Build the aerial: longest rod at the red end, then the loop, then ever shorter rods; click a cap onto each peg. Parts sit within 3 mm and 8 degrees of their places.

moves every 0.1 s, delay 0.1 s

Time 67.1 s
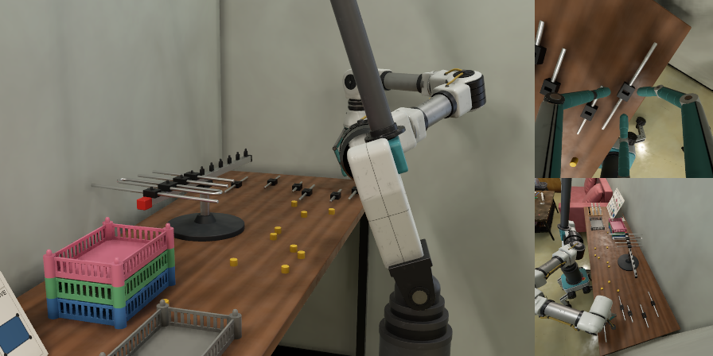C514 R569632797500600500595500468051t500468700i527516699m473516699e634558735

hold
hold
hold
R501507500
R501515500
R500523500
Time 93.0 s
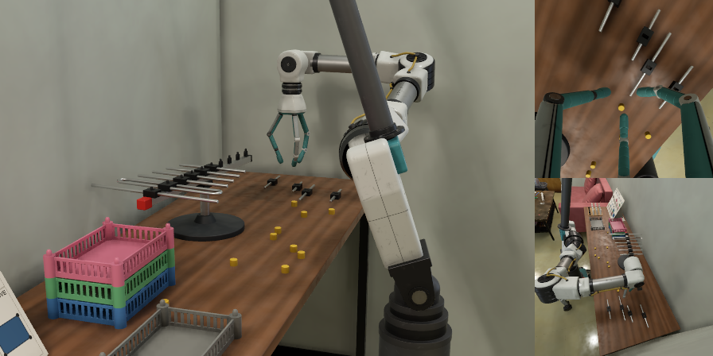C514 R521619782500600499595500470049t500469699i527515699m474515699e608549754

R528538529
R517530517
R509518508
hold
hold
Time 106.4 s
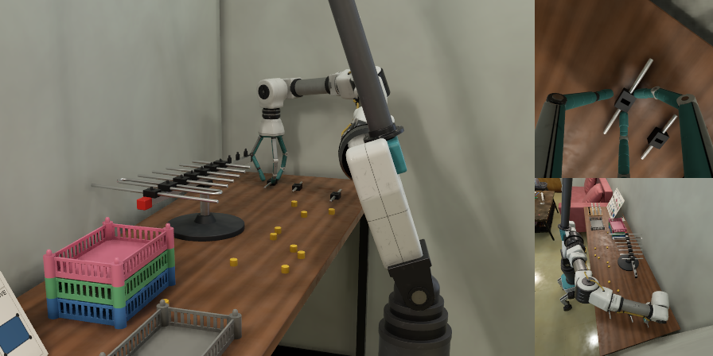C514 R502642825500600500595500470037t500476698i522512698m478511698e575558770

Rt500497501i502502501m498503501
Rt500500501m498502501
Rt500505501i501502501
Rt500511500
Rt500501499i497498499m503498499
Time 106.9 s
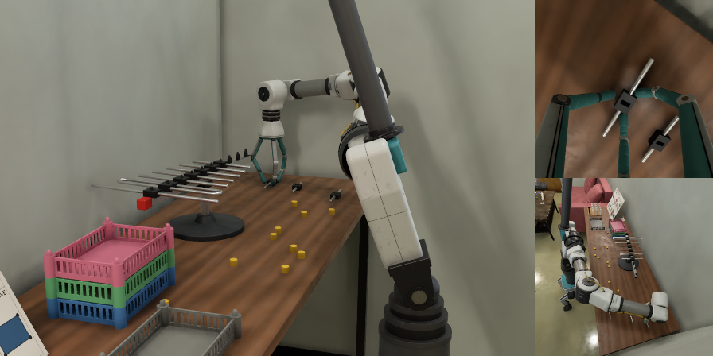C514 R502643824500600500595500470036t500482699i524514699m477513700e574559770

Rt500506498i486492497m514492497
Rt500504500i496498500m504498500
Rt500498501i499501500m501501500
Rt500505498i488495497m512495497
Rt500514494i477488491m523488491
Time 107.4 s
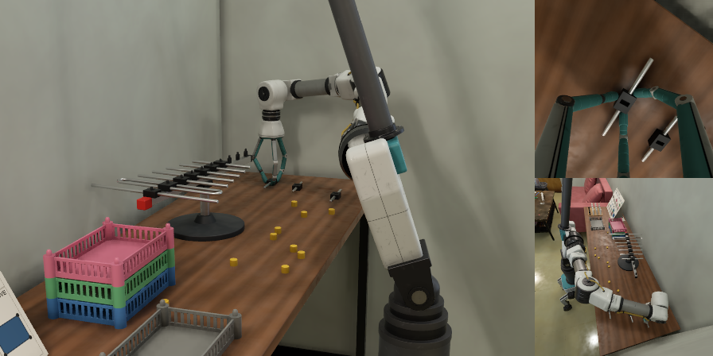C514 R502643824500600500595500470031t500483699i522511699m479511699e575559770

Rt500520493i472485489m529485489
Rt500518493m528485489
Rt500517494i472486489
hold
Rt500516494
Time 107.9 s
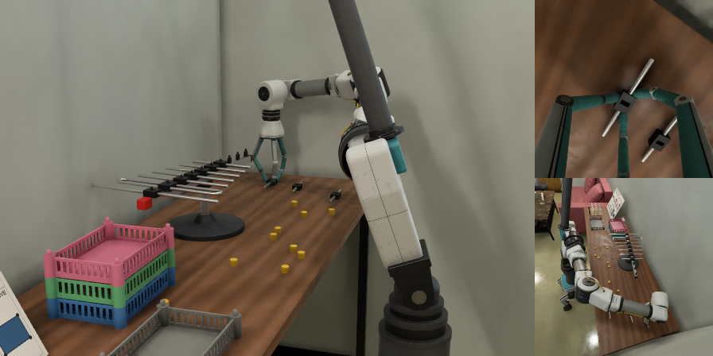C514 R502643824500600500595500470028t500486697i521511699m479511699e575559770

Rm528486489
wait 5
R502498498
hold
hold
hold
R500487495t500515495m529486489
R498475489500499500500
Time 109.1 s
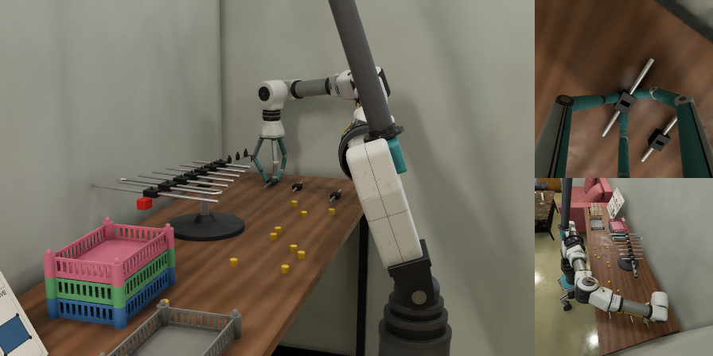C514 R502643824500600500595500470028t500486697i521511699m480511699e575558770

R495462480500493500500
R492455471500487500500e502488496
R489453463500480500500
R487453459500477500500i471487489
R487455456500476500500
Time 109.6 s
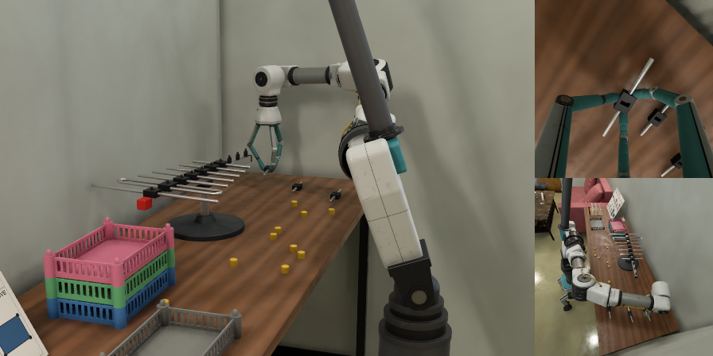C514 R499627814500600500599500487028t500486697i521511699m480511699e577551767

R486457455500475500500
R486459453500475500500
R485461452499475500500m530487488
R485462451499475500500
R485463451499475500500
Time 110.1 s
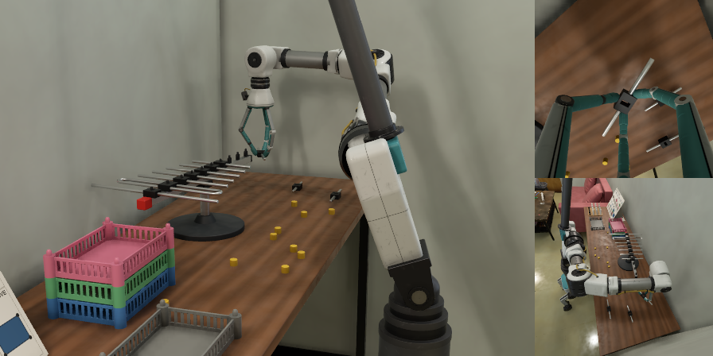C514 R493612796500600501598500521028t500486697i521511699m480511699e577545764

R485464450500475500500
R485465449500476500500
R484467448500476500500
R484469447499476500500
R483471446499475500500
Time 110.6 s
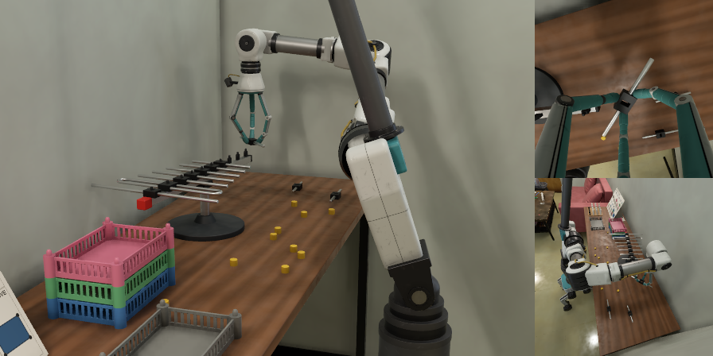C514 R486599777500600501586499552028t500486697i521511699m480511699e574538761

R483472445499475500500
R483475445499475500500
R483478444499475500500
R482484442499475501500t500514496i470487488
R482491442500476501500
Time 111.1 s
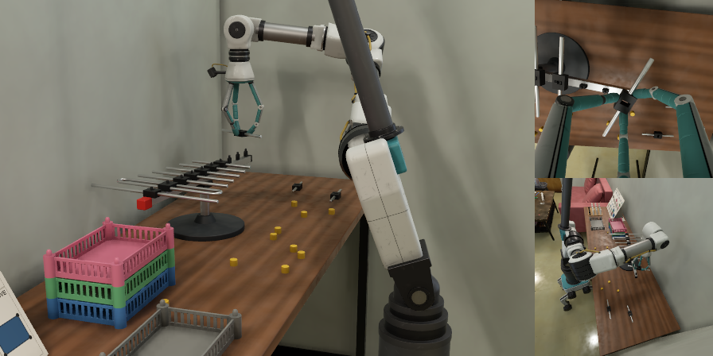C514 R478590755500600500563499577028t500486697i521511699m480511699e567530758

R483505446500477501500
R485517453499480500500
R490527466499486500500
R494528480
R498520490
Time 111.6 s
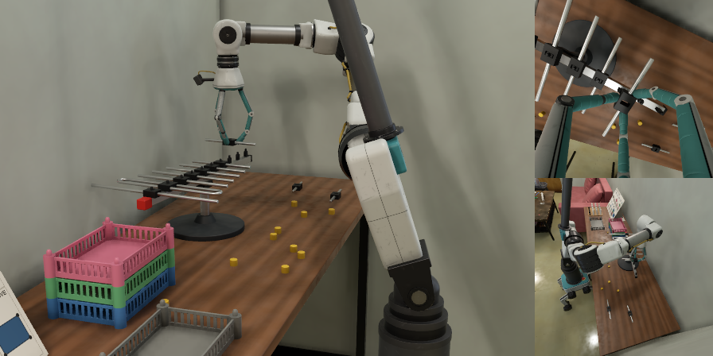C514 R473596739500600500542499591028t500486698i521511699m480511699e560528756

hold
R501503498
hold
hold
Ri470488488m531488488
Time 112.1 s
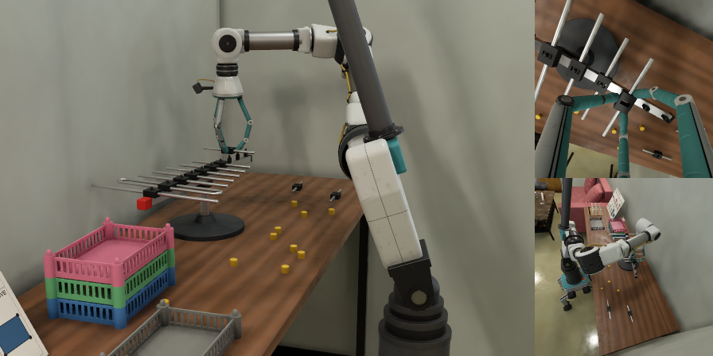C514 R472599738500600500542500591028t500486698i521511699m480511699e560529757

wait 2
R501499499
R502500499
R502502499
R502504499
R501505498
R501506498
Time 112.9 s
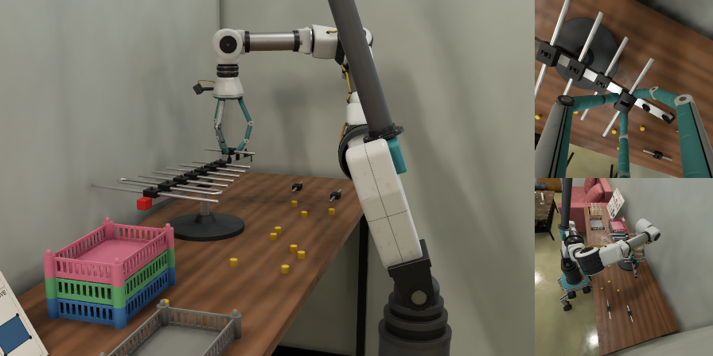C514 R473600738500600500542500591028t500486698i521511699m480511699e560530758

R501506498
R501507499
R501507499
R501507499t500513496i469489489
R501506499
